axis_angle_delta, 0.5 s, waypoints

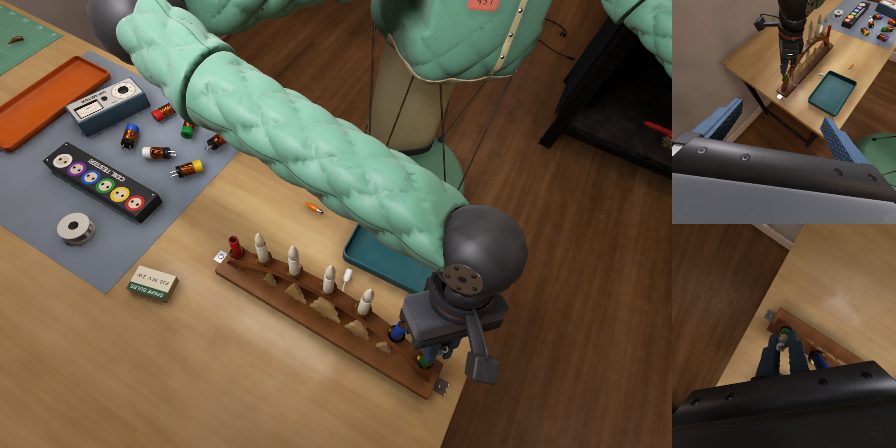R 831 -336 144, 26 2 -97, 9 -100 1, 13. L 804 -61 335, 8 -78 -62, -95 13 -28, 110. Camera 916 -525 680, -48 14 -87, 17 98 7

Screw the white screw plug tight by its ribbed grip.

right position: 0.1 0.1 -0.1; rotation: 0.00 -0.01 -1.00 51.1; gripper: 0.9
left position: 0.0 0.0 0.0; rotation: 0.28 0.23 -0.93 0.1
